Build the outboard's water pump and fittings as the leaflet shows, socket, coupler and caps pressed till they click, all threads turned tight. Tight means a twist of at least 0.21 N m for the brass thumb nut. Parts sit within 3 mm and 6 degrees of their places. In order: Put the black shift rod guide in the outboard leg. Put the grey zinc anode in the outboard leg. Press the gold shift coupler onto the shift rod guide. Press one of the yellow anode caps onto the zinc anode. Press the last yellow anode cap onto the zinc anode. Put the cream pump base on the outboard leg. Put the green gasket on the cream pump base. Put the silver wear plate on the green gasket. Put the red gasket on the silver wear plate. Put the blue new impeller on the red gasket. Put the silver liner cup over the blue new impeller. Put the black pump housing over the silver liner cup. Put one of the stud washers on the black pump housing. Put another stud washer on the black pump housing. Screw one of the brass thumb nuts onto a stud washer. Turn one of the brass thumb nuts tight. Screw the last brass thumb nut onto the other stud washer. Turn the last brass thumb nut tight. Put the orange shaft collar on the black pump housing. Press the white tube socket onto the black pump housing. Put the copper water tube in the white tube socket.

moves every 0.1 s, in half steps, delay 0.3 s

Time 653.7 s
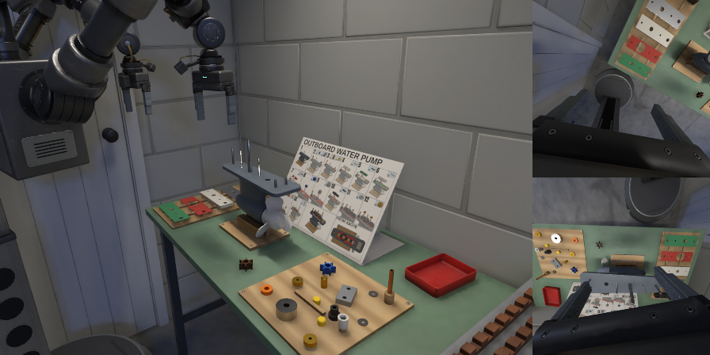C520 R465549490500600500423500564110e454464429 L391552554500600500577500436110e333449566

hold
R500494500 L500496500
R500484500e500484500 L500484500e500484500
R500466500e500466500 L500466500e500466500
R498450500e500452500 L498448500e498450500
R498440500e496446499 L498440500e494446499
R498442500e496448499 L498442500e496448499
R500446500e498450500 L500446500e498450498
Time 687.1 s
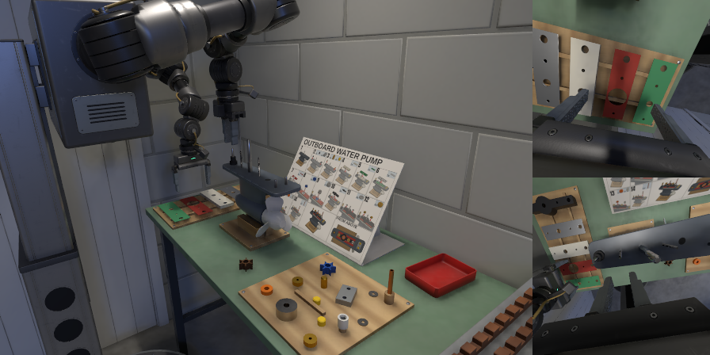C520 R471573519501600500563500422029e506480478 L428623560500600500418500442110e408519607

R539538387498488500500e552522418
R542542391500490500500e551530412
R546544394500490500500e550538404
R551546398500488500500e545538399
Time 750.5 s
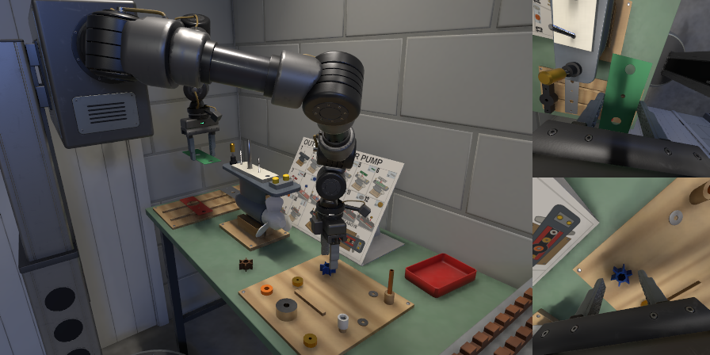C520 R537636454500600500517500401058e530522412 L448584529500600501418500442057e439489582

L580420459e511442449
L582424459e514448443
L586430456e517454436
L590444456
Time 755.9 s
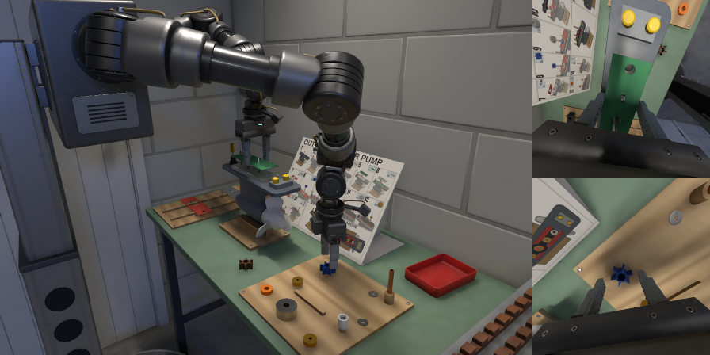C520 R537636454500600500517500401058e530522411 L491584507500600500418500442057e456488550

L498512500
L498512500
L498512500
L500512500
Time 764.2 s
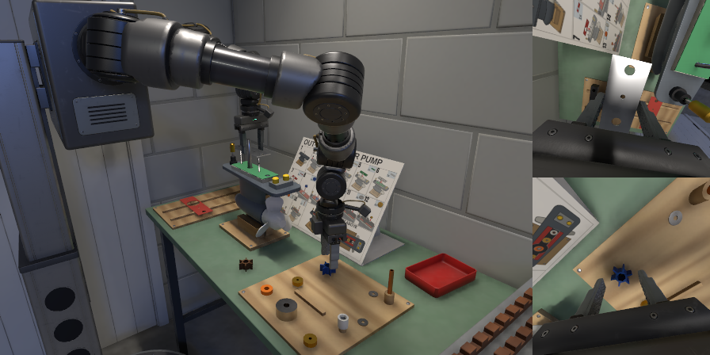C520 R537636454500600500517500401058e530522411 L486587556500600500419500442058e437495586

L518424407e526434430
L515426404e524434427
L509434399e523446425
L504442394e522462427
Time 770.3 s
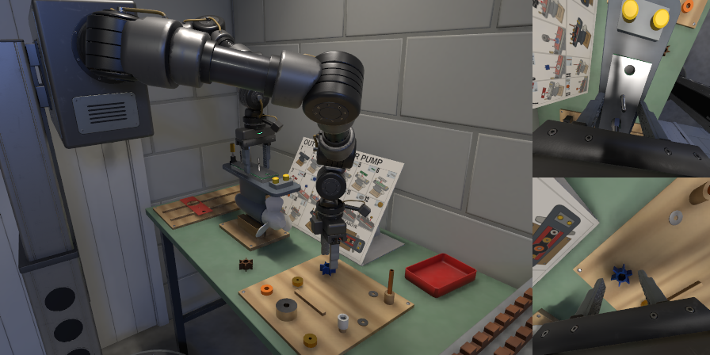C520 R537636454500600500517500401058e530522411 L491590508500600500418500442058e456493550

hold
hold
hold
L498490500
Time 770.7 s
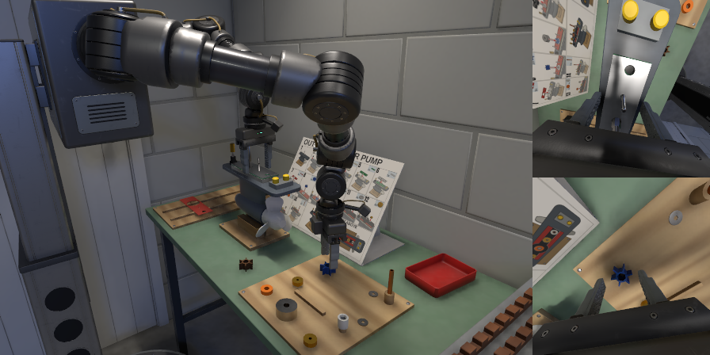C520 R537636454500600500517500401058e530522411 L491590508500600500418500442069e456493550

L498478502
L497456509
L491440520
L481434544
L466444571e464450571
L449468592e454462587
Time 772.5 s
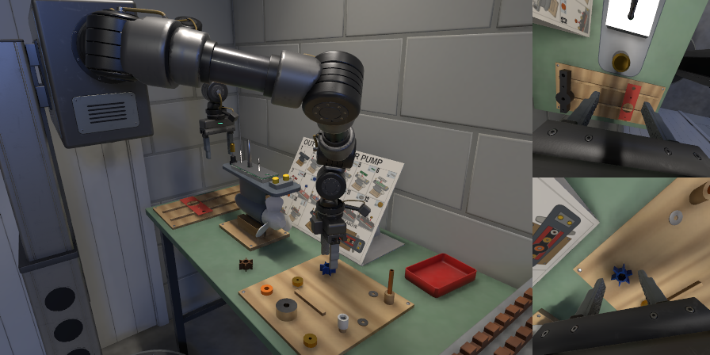C520 R537636454500600500517500401058e530522411 L453594551500600500418500442074e426494597

L435602524
L446608516e449602519
L455610512
L470600505
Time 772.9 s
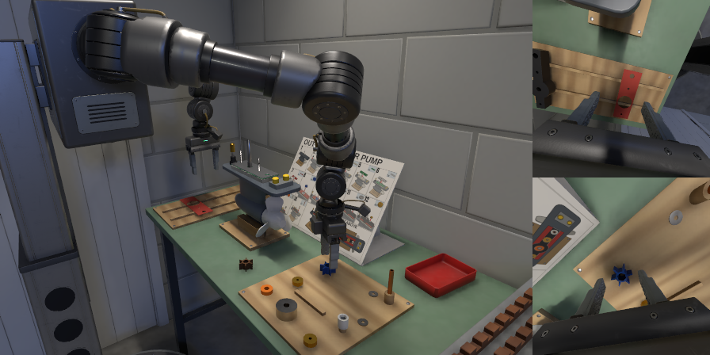C520 R537636454500600500517500401058e530522411 L440609557500600500418500442074e418506603

L482586503
L494562501
L498540500
L500518500
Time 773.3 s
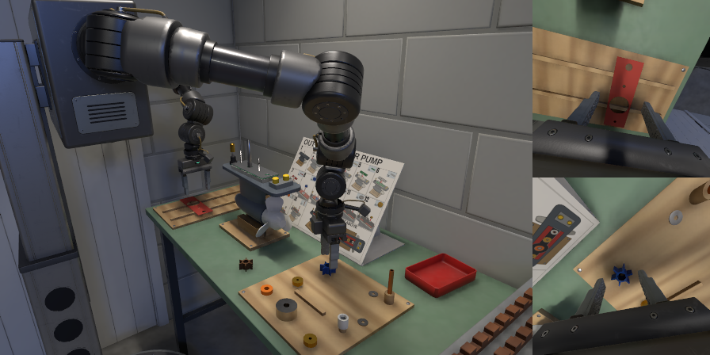C520 R537636454500600500517500401058e530522411 L431631559500600500418500442074e409527604

L500506500
hold
hold
L500502498
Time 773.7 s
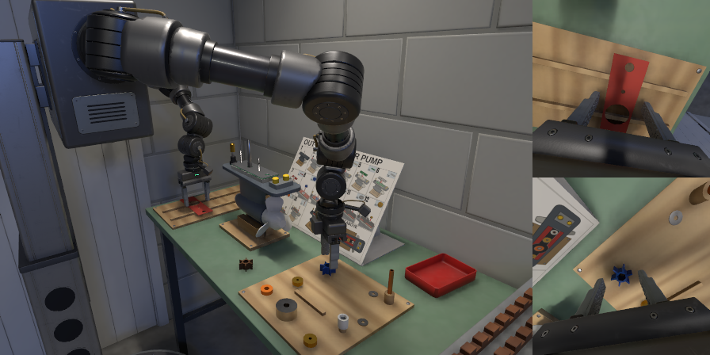C520 R537636454500600500517500401058e530522411 L430638559500600500418500442074e408531603

L500506498500498500500
L500510498
L500510498
L500510500
L500510500
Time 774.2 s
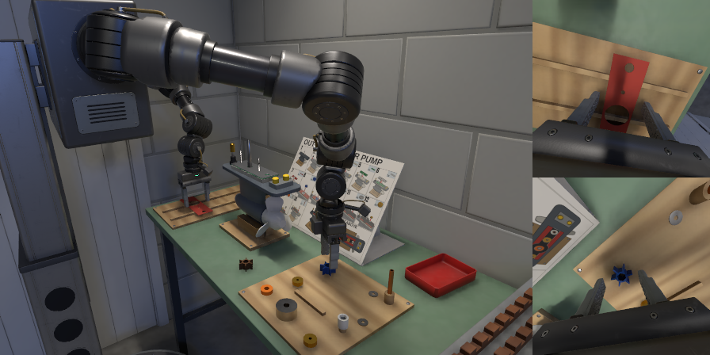C520 R537636454500600500517500401058e530522411 L430639559500600500419500442074e408532603

L500510500
L500510500
L500508500
hold
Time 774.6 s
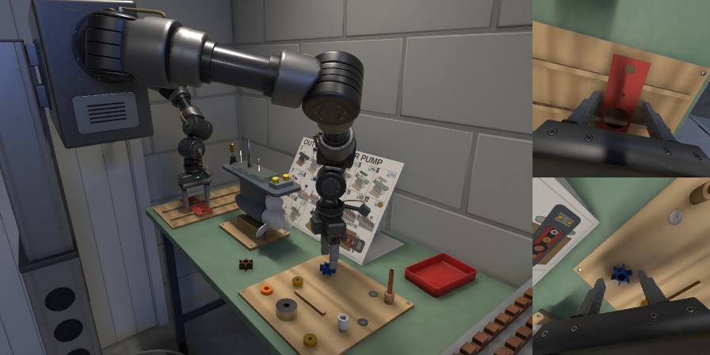C520 R537636454500600500517500401058e530522411 L431641559500600500419500441074e408533603

hold
hold
L500500500500500500474
hold
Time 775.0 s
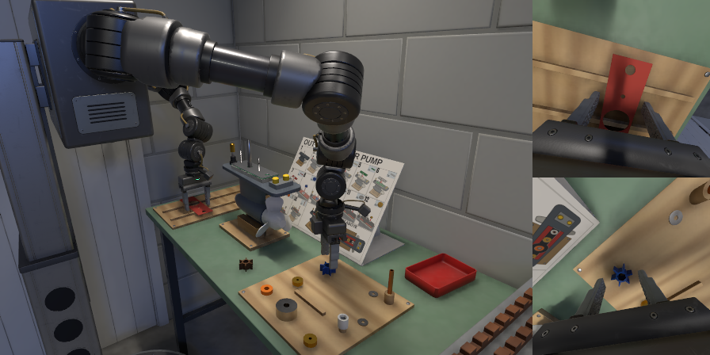C520 R537636454500600500517500401058e530522411 L431642559500600500419500441074e408534602

hold
hold
hold
hold
hold
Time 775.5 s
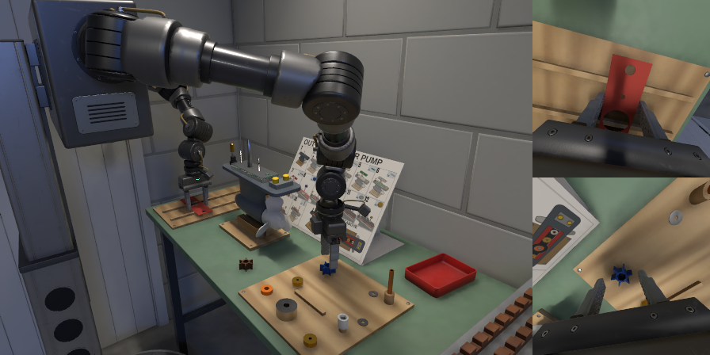C520 R537636454500600500517500401058e530522411 L431642559500600500419500441057e408534602

hold
L500488500
L500476500
L500450500
L500430498e509448515
L506404497e515424518
L509388492
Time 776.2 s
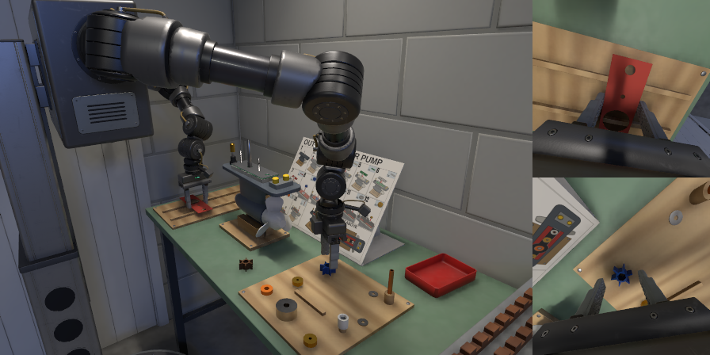C520 R537636454500600500517500401058e530522411 L431639559500600500419500441057e408533603

L512376490
L516376485
L521378482e533398492
L528378477
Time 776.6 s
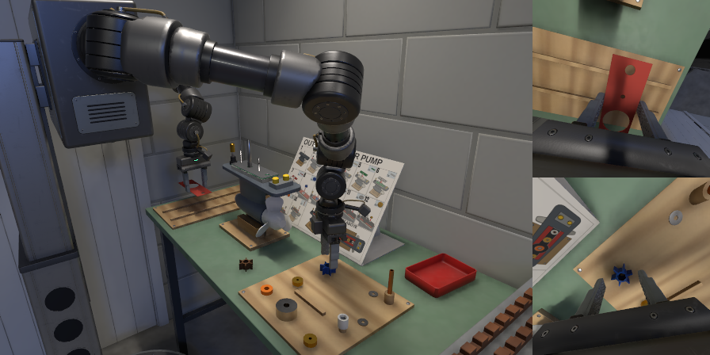C520 R537636454500600500517500401058e530522411 L432621558501600500419501441057e410521605

L533382470
L540384464
L546390459
L553394454
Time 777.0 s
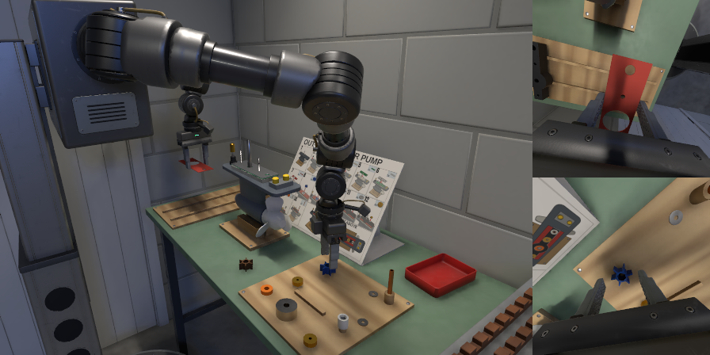C520 R537636454500600499517499401058e530522411 L436598555500600500419501441057e416502605

L560402447e540414448
L567410441e542420440
L576420434e545430435
L579430431e548444428
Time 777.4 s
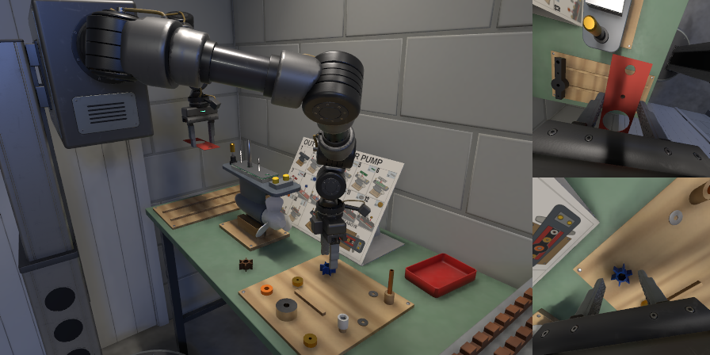C520 R537636454500600500517500401058e530522411 L445577547500600500419500441057e422484598

L584442426e551458422
L588454424e553470420
L592468421e557484411
L595480418e559492406
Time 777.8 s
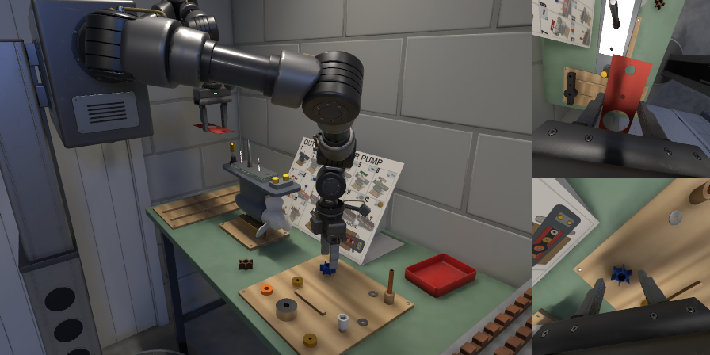C520 R537636454500600500517500401058e530522412 L461561533500600500419500441057e433469582

L593498419e558506402
L590514423e554518405
L576534434e547532419
L556544451e536536439
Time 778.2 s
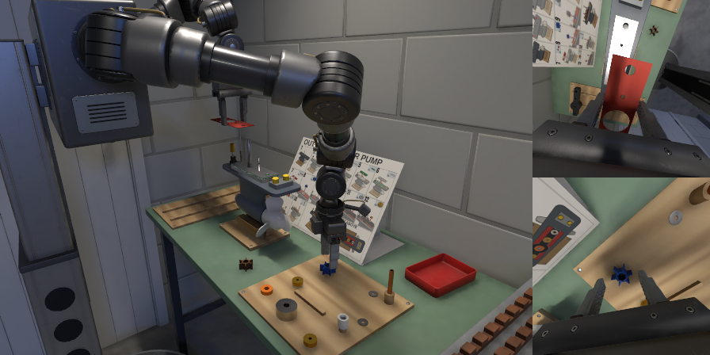C520 R537636454500600500517500401058e530522412 L478557518499600500419499441057e444467564

L532544472
L513534492500500498500
L502520500
hold
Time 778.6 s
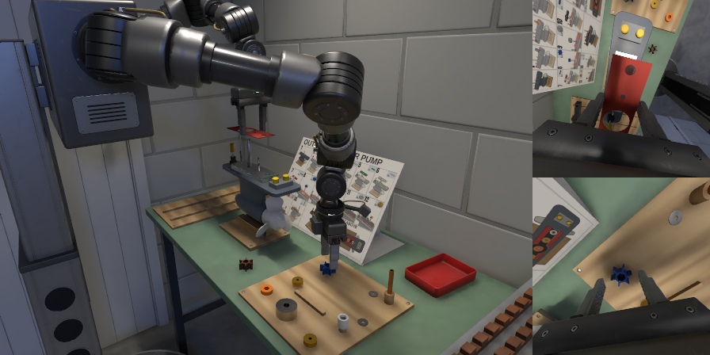C520 R537636454500600500517500401058e530522411 L490563508499600500419499442057e451471552

hold
hold
L500500500
R498502500500498500500
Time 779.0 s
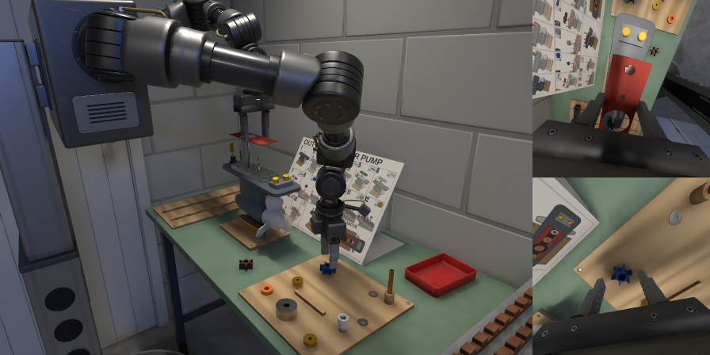C520 R537636454500600500517500401058e530522411 L491566507500600500419500442057e453475551

R496506501500492500500
R494510499500490500500
R496512499500492500500
R498512498
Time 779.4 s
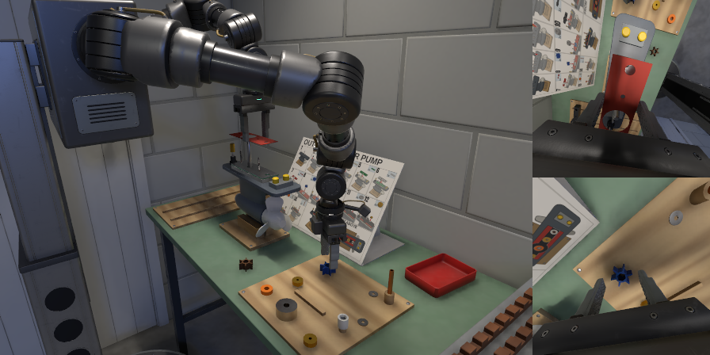C520 R537636454500600500518500402058e530522411 L491566507500600500419500442057e453475551

R500512500
R500512500
R500512502
R500512500e495518497
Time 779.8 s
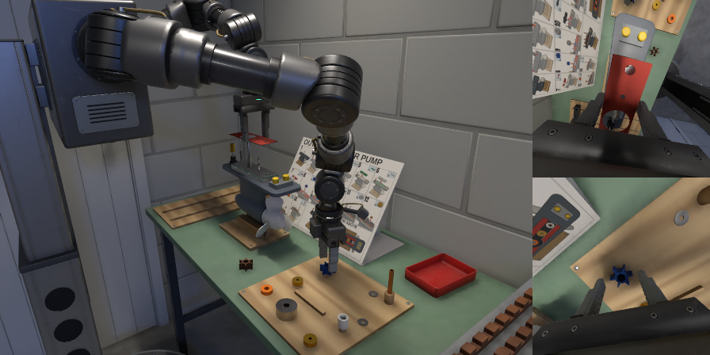C520 R536638454500600500522500403058e530523412 L491566507500600500419500442057e453475551

R500512500e495520493
R500510498e495518493
R500506500
hold
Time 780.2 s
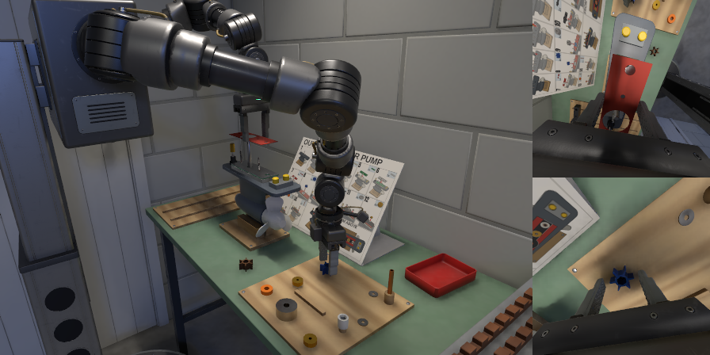C520 R537641454500600500522500403058e529525413 L491566507500600500419500442057e453475551

hold
R500498500500500500479
hold
hold
R500500500
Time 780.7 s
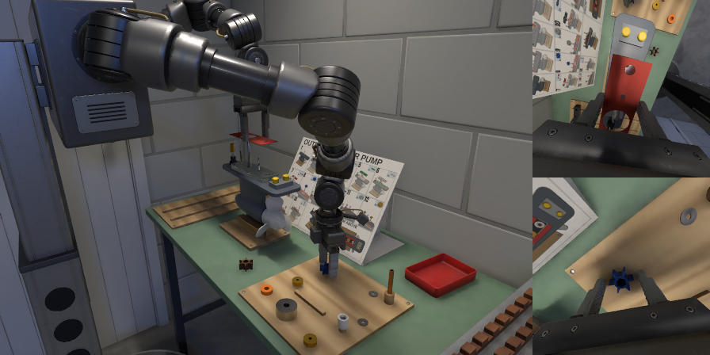C520 R537642454500600500522500403058e529528412 L491566507500600500419500442057e453475551

hold
hold
R500500500500500500495
hold
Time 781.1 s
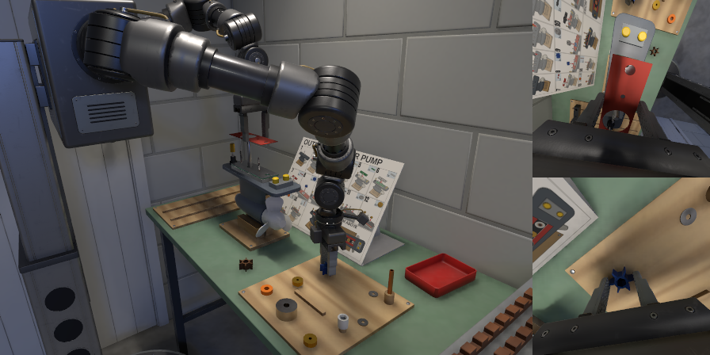C520 R537642454500600500522500402041e529528412 L491566507500600500419500442057e453475551

hold
L500502500
L500504500
L500508500
L500510500
L500510500
L500512500
L500512500
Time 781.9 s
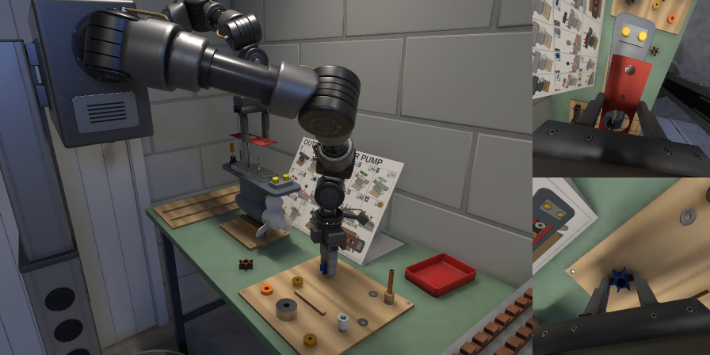C520 R537642454500600500522500402041e529528412 L491567507500600500419500442057e453475551

L498512500
L498512500
L498512500
L500512500
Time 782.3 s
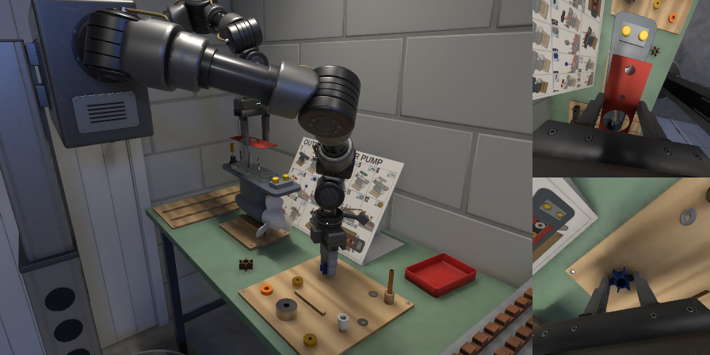C520 R537642454500600500522500402041e529528412 L491569507500600500419500442057e453477551

L500512500
L500512500
L500512500
L500512500
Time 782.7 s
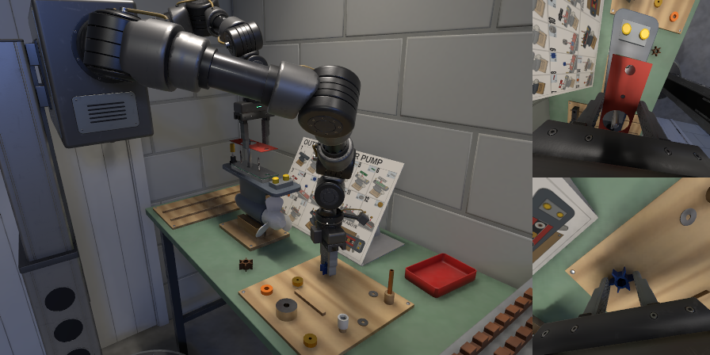C520 R537642454500600500522500402041e529528412 L491572507500600500419500442057e454479551

L500512500
L500512500
L498512500
L498512500
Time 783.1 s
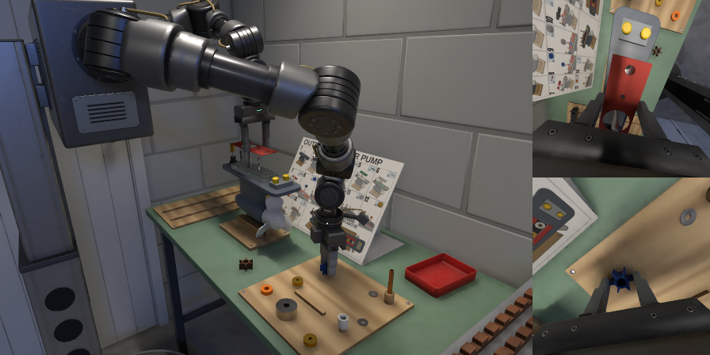C520 R537642454500600500522500402041e529528412 L491574507500600500419500442057e454481551

L500512500
L500512500
L500512500
L500512500
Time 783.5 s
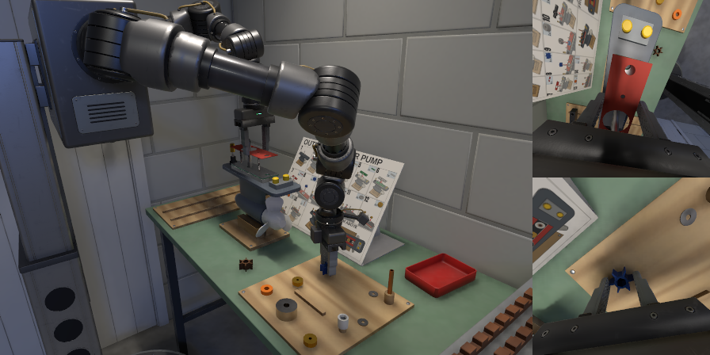C520 R537642454500600500522500402041e529528412 L490577507500600500419500442057e455482551

L500512500
L500512500
L498512500
L498512500
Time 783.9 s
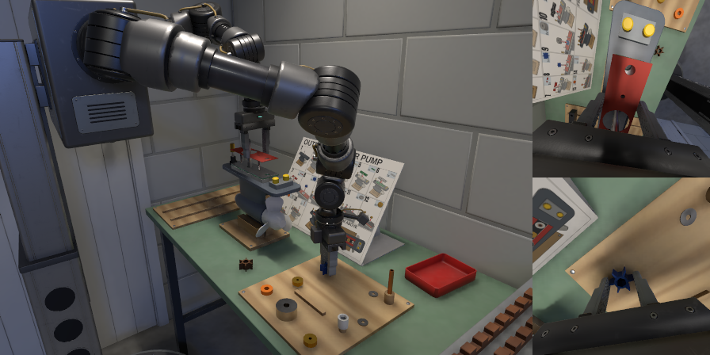C520 R537642454500600500522500402041e529528412 L491579507500600500419500442057e455484551

L498512500
L500512500
L500512500
L500512500
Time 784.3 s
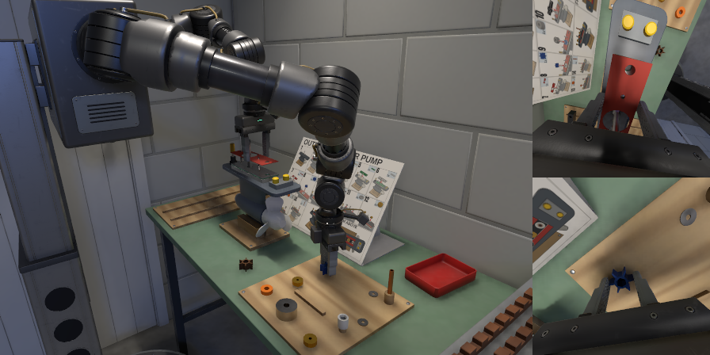C520 R537642454500600500522500402041e529528412 L491581507500600500419500442057e455486550

L500512500
L500512500
L500512500
L500512500
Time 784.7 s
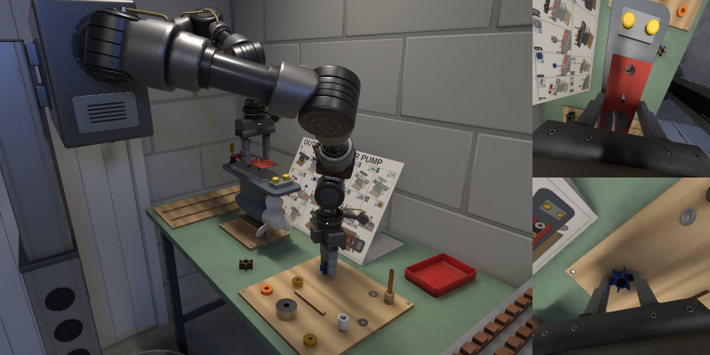C520 R537642454500600500522500402041e529528412 L491584507500600500419500442057e456488550

L500512500
L498512500
L498512502e501502496
L500512502
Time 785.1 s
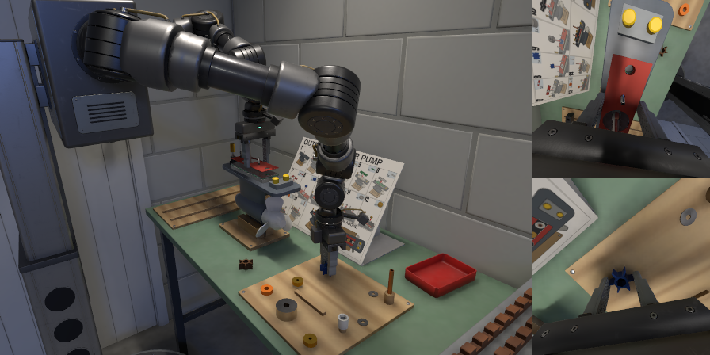C520 R537642454500600500522500402041e529528412 L491586507500600500419500442057e456489550

L500510500
L500510500
hold
L500502500
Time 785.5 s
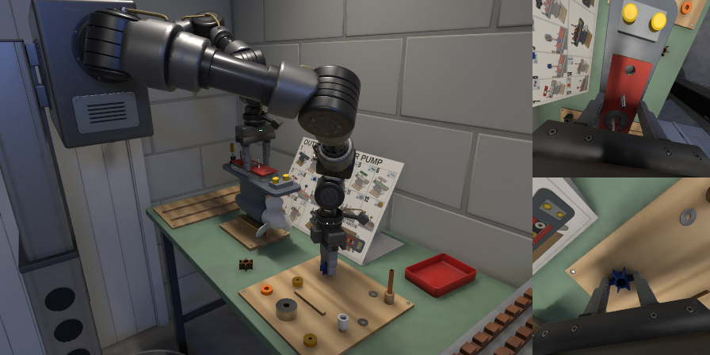C520 R537642454500600500522500402041e529528412 L491589507500600500419500442057e456490550

hold
hold
R498490500 L500498500500500500512
R498478500 L500496500
R498454502500498500500 L500488500
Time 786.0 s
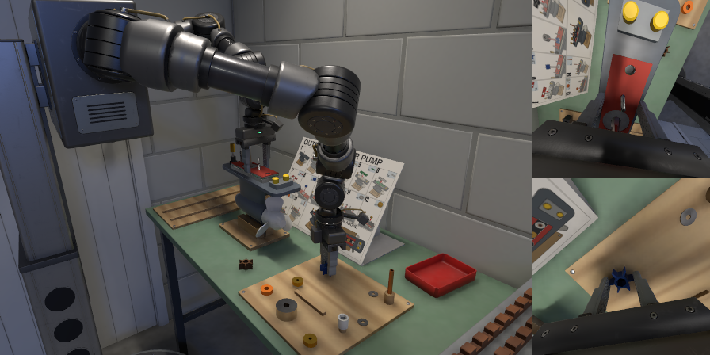C520 R537642454500600500522500402041e529528412 L491590507500600500419500442057e457491549

R497434505500494500500 L498476502
R494410509500492500500 L494454509
R488396514500490500500 L487436519
R483386521500490502500 L475424545
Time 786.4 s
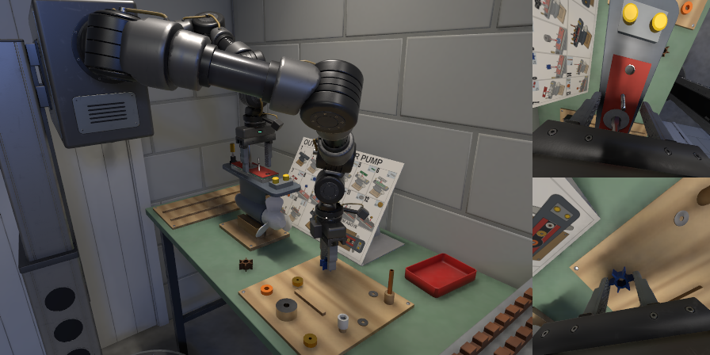C520 R537635454500600500524500403041e530523409 L491588507500600500419500442069e456490550

R476384527500490502500e509428503 L465426569
R471386533498490502500e508426511 L460440596
R465390541498488500500e506430521 L458458609500500500473e443458591
R460396548498488500500e503436530 L462478620e439472594
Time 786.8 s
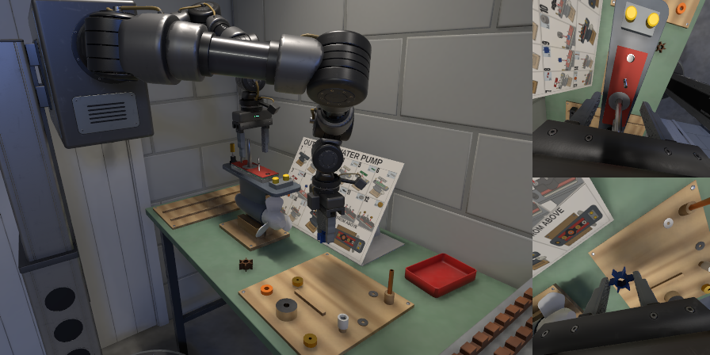C520 R535617456500600501529500404041e531514407 L488577513500600500419500441069e454483554

R457396554500490500500e501434538 L469486623e441478590
R451406557500490500500e499440549 L477506622e443500581
R448408562500490502500e494428560 L483516623e444508573
R445412567498488502500e488420571 L489528624e451520566
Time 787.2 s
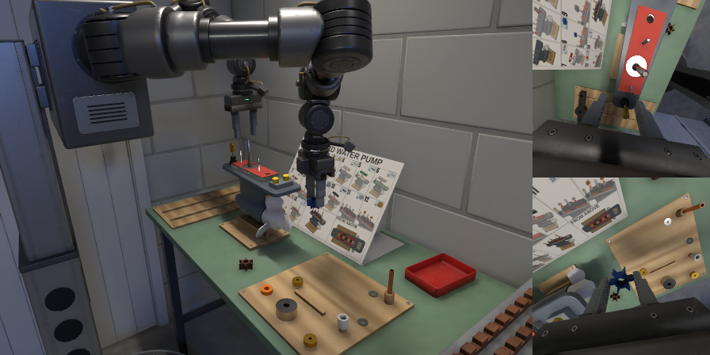C520 R528596464501600500536500407041e532500409 L481569533501600500419501441043e443475572

R441418569498488502500e483424576 L495538623e459526556
R436424574500488500500e479438579 L501550618e468532546
R434432577500490500500e472434584 L507558610500500500500e478538534
R435438579500490500500e465428587 L512570603
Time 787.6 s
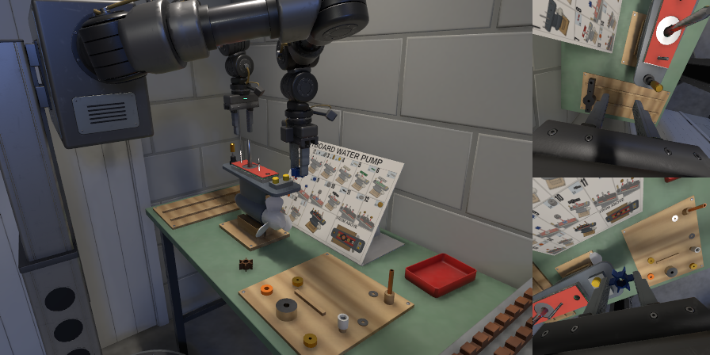C520 R518579476500600500542500409041e531487420 L478572556500600500419500442042e433476586

R433444581500490502500e459438590 L515578597
R428450586500488502500 L517590586
R426456588500488502500 L520596578e509586505
R426470588500490500500 L521604563
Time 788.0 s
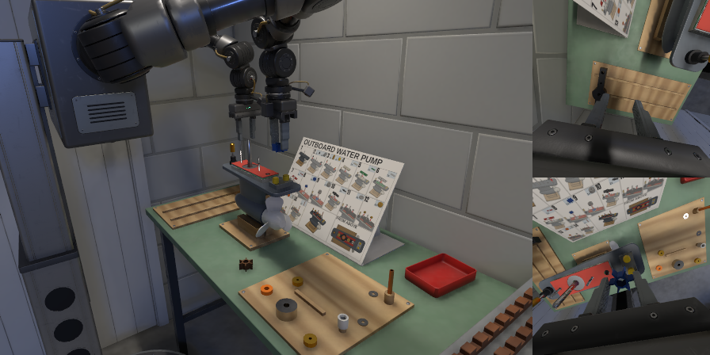C520 R506566490501600500548500412041e526474435 L479584577500600499419499442042e428483593

R429482584500490500500 L520612555
R439504570500492500500 L517616540e520604476
R456520550500494500500 L513616528
R475528529502496500500 L509608515
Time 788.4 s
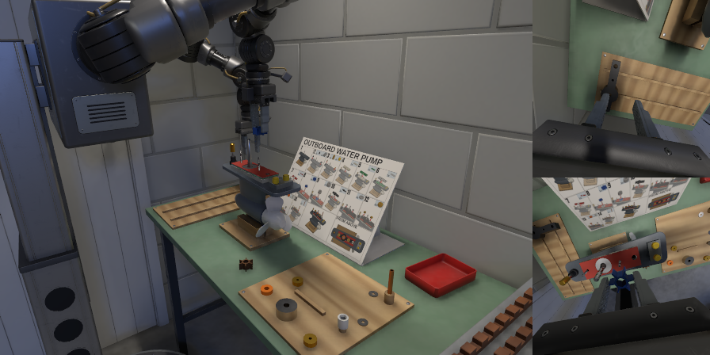C520 R492559507500600500554500416041e518467453 L482603591500600499419499442042e429498594

R490524512 L507592505
R498516500 L506566499
L505542495
L502518498
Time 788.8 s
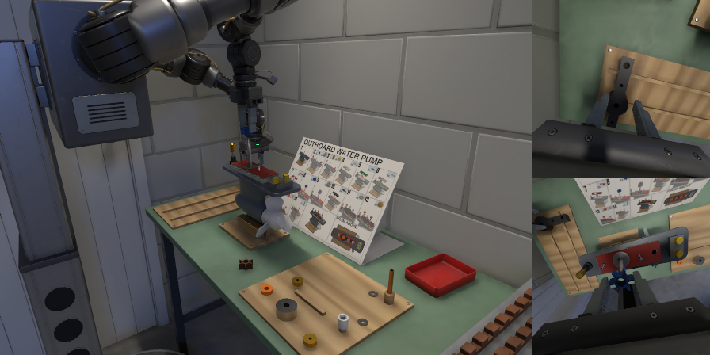C520 R484562516500600500558499418041e512469465 L484624597500600499419499442042e433517589

hold
hold
hold
R502500500
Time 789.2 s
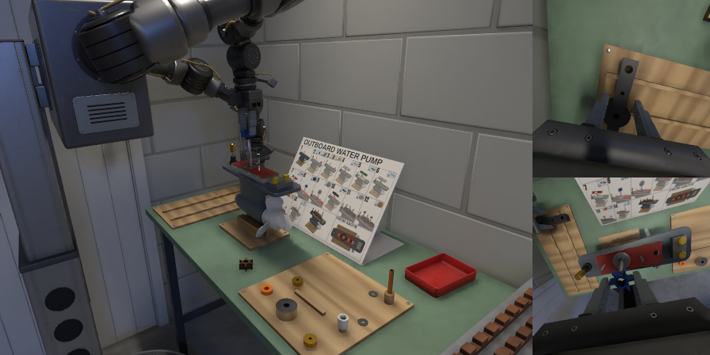C520 R484564516500600500558500418041e512471466 L485631597500600500419500442042e435525584

hold
hold
R500502500 L500500500
R502506500
